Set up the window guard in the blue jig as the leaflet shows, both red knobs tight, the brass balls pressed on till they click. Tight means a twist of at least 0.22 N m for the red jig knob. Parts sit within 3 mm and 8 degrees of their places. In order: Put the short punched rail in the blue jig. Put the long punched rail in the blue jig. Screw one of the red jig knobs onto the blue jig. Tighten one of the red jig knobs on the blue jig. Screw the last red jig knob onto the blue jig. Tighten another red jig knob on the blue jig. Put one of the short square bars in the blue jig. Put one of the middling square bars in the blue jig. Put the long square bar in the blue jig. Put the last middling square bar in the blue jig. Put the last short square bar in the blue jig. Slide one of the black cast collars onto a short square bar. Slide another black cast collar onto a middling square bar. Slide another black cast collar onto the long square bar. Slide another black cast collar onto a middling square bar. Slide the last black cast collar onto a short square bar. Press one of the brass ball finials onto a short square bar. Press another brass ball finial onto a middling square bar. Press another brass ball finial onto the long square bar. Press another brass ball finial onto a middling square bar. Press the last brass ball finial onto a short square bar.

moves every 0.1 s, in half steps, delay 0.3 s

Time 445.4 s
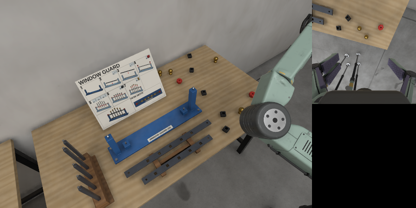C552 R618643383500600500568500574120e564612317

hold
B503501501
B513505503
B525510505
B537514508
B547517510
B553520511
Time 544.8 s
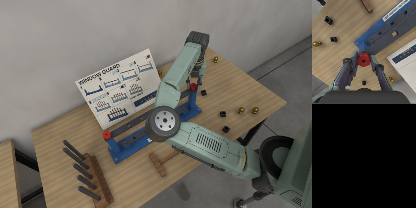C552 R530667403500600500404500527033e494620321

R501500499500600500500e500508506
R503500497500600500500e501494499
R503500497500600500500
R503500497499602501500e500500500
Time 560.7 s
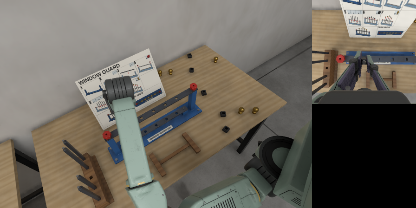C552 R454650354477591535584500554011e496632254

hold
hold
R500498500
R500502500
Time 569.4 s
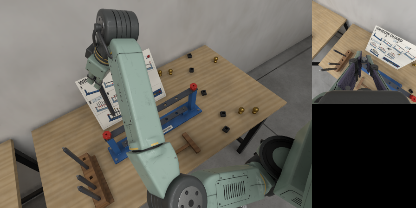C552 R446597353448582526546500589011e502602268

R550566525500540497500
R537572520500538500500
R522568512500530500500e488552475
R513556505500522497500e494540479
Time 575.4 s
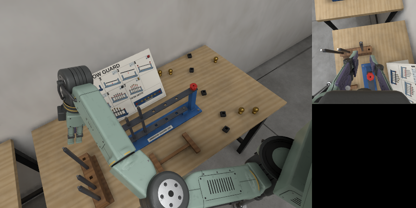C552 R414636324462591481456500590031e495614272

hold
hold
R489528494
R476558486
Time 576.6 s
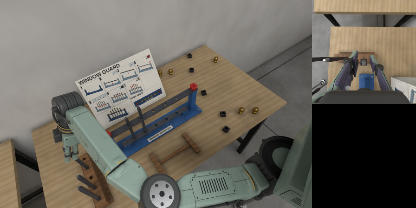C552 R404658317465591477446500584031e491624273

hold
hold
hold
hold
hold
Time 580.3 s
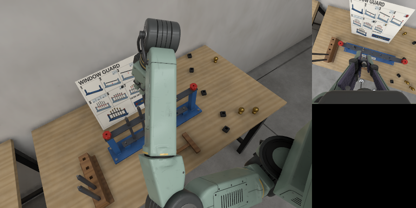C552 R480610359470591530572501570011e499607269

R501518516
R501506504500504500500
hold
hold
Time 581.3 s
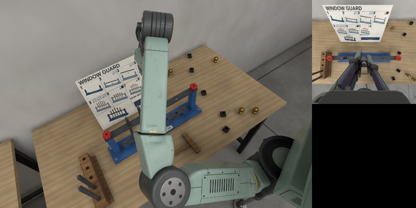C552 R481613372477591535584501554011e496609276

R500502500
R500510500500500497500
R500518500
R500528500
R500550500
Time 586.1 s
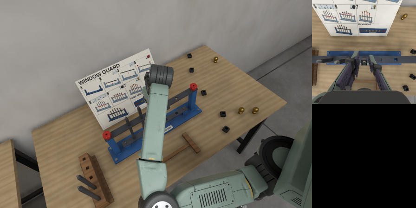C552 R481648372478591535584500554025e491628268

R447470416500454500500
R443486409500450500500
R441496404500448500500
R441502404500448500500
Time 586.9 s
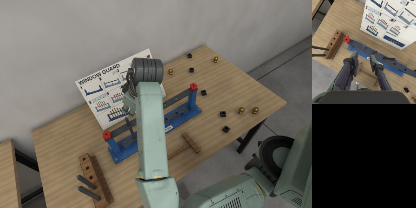C552 R463632342462591518543499590032e502618251

R444518407499450501500e518504472
R444520407499450501500e516502477
R444518404499448501500
R446518406500448500500
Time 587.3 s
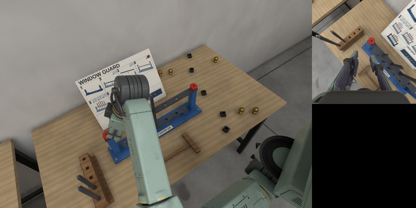C552 R452635324458591505511499599031e506619245

R444520407500450500500
R449522416499454501500
R463528436499462501500e506492497
R479530462499474501500e510484499
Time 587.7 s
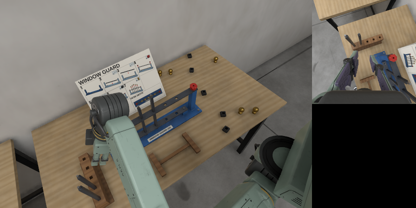C552 R440639304460591489473499596032e509619240

R491518484499488501500e507488499
Re503494500
hold
hold
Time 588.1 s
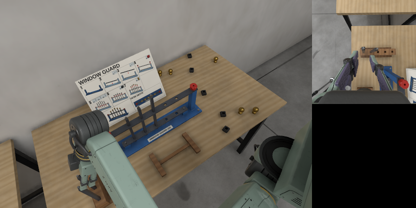C552 R431645290464591478447500585032e511618239

hold
R489530494
R476558486
R471572483
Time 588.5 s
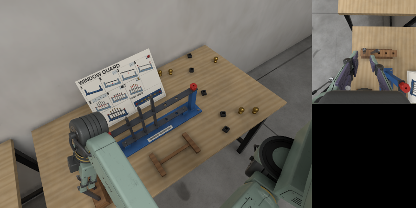C552 R431645289464591477446500584032e511617239

R472568485
R479552489
R486536491
R493520495
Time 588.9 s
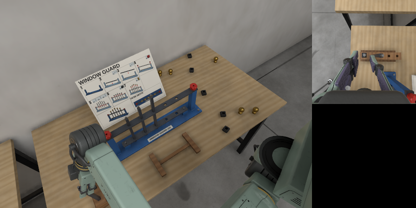C552 R426659286465591477446500584032e509624237

R499506499
hold
R500500500500500500468
hold
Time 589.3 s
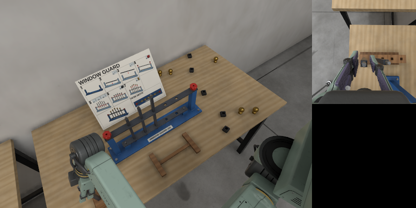C552 R424664285464591477446500584032e509626237

hold
hold
hold
hold
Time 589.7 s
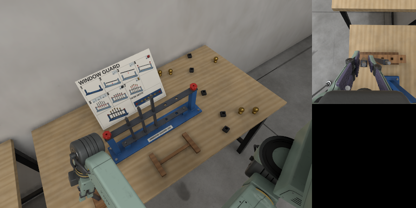C552 R424664285464591477446500584020e509626237

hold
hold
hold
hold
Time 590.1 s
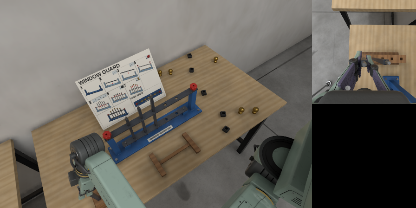C552 R424664285464591477446500584011e509626237

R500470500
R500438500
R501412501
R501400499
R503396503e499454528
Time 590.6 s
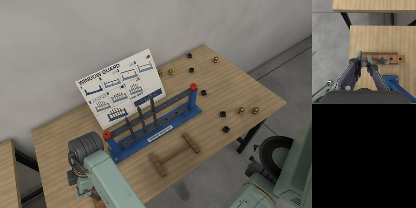C552 R424658285464591477446500584013e509623238

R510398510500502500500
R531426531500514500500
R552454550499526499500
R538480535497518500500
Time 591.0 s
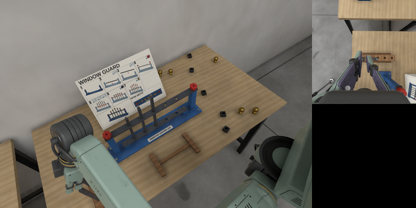C552 R425636286464591478446499584005e510613243

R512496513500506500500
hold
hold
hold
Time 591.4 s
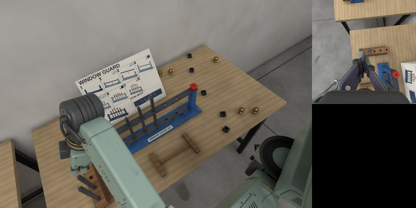C552 R432630293461590482457500590000e512610243

R499518496500496500532
R498540489500490500500
R498556486500486500500
R496560487500484500500
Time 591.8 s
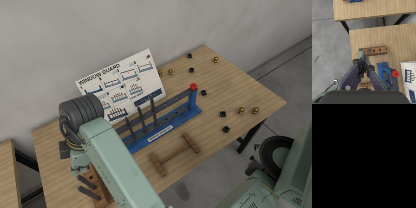C552 R432631293462591482456500590000e512611242

R497552491500488500500
R499538496500492500500
R500518497500496500500
hold
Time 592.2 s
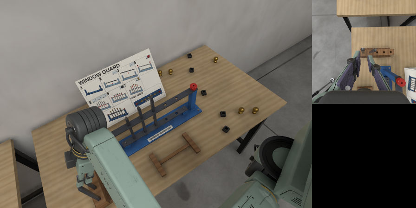C552 R431643290464591478447500585028e511615240

hold
hold
R488528492
R477558484
R472572482
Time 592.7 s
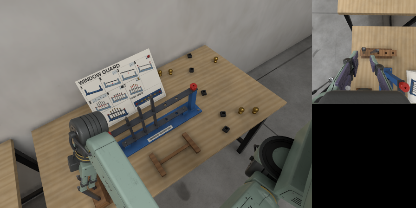C552 R431645290464591477446500584032e511616239

R474568483
R479552486
R485540490500498500500
R492518494
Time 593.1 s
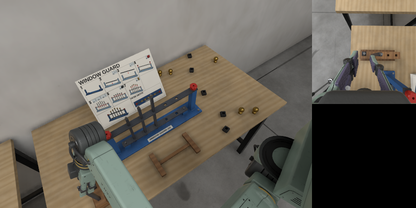C552 R426657287465591477446500584032e510623238

hold
hold
R500500500500500500468
hold
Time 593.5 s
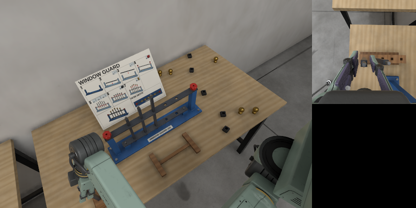C552 R424664285465591477445500584032e509625237

hold
hold
hold
hold
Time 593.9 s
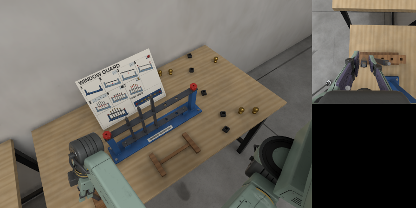C552 R424664285465591477445500584017e509625237

hold
hold
hold
hold
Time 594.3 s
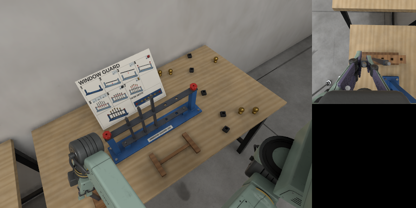C552 R424664285465591477445500584011e509625237

R501472501
R500440500
R500410500e501466516
R501396501
R504390504
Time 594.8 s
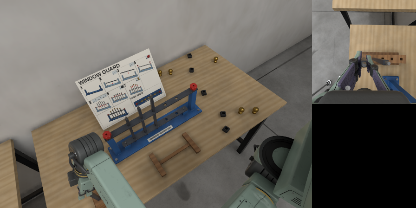C552 R424662285465591477445500584011e509624238

R512398510499502501500
R531424531500516503500
R552450553499528501500
R565470565499534501500
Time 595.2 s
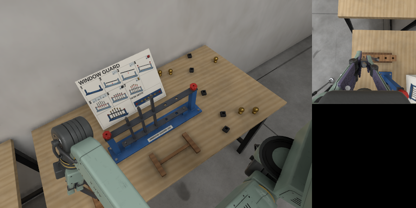C552 R424641285466591477445500584011e509615242

R571480568500536500500
R572484569501538499500
R570486569500538497500
R570486569499536499500
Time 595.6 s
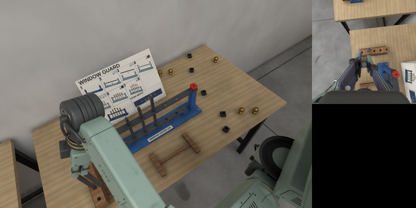C552 R434629295461590483460500592011e512609243

R571486568500536500500
R571484568501536499500e490506507
R571484571501538499500
R568486571501538499500
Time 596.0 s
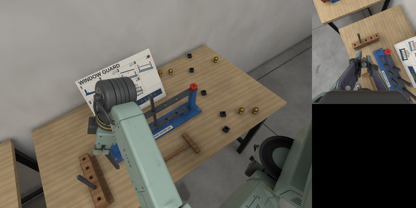C552 R449626310458590494487501599011e514608241

R567486572500538500500
R565484576500538500500
R563484580499538499500
R559486581500536497500
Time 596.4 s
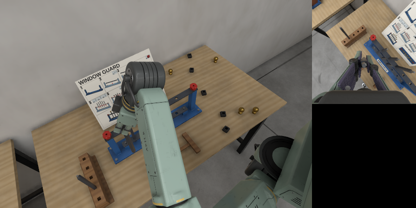C552 R466622327458590508518500598011e511608245

R556486584501536499500
R550484587501538501500
R546484588500538500500
R541486588501536499500
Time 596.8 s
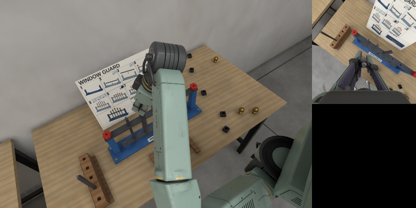C552 R479619344462591518544501590011e506606255

R538488593501538499500
R533490595501538501500
R528496589501534501500
R519510564501528501500
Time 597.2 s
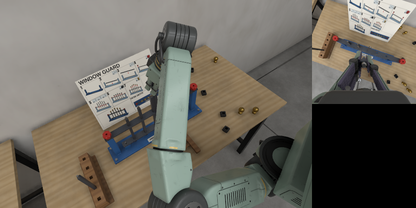C552 R489616363469591528568500574011e500604269

R510524537500518500500
R504520516501510499500
hold
hold
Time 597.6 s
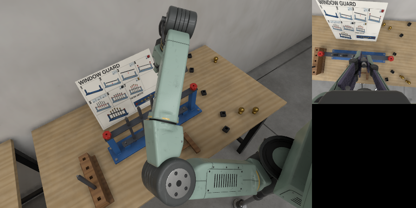C552 R494617380476591534583501556011e497605280

hold
R500504497499498501500
R500510497
R501518499
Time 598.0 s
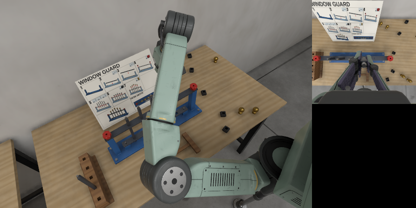C552 R495619381478591535585500553011e496606280

R500528500
R500550500
R500572500
R499586499
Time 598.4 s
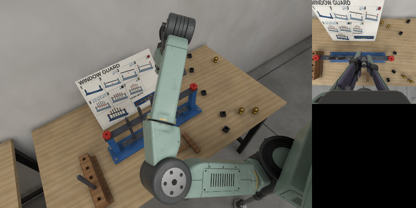C552 R495622381477591535584501554011e496607280

R499586499
R501584499
R501582499
R501566499499500499500
